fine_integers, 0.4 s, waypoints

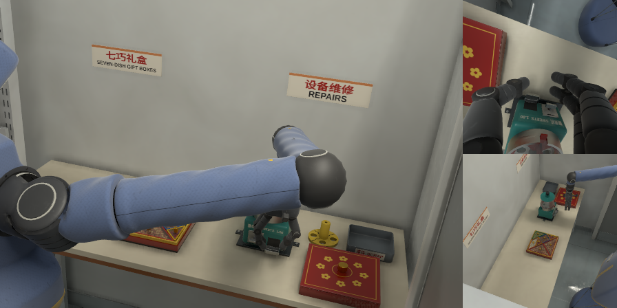R 675 -557 117, -3 7 -100, -40 91 8, 40, tips 0 -32 177, 15 31 178, -15 31 178. Base. Camera -620 -935 1012, 84 36 -41, 42 -90 8
67479,-55747,11673,6472,-30607,-1221,3969,0,-3162,17658,1517,3061,17829,-1517,3053,17800,0,0,0

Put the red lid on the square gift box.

72436,-69633,11636,6724,-30651,-681,4003,0,-3171,17655,1517,3123,17754,-1517,3028,17798,-2,-7,0
